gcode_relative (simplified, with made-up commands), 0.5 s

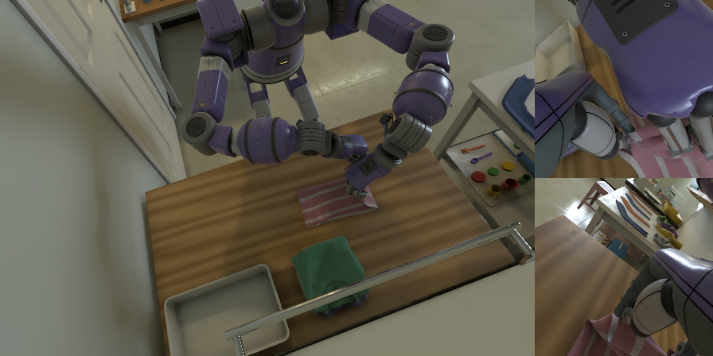R 503 38 127, 5 14 -99, 0 99 14, 0, tips 10 52 118, 18 51 123, 3 58 126, -13 52 122. L 588 20 126, 0 14 -99, -3 99 14, 0, tips 12 -46 122, 21 -56 126, 2 -55 126, -13 -48 122. Base. Camera 901 -264 872, -50 6 -86, 32 94 -11

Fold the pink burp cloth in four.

M100 (base) 1.0 -68.0 0.0
